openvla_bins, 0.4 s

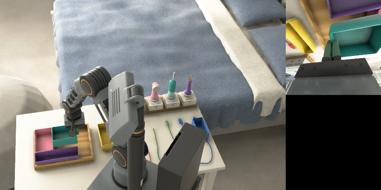R -332 177 1837, -3 71 70, -98 12 -17, 2. Base. Camera 2334, 3 -71 -70

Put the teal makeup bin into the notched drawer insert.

127 134 131 128 128 128 1 128 128 128
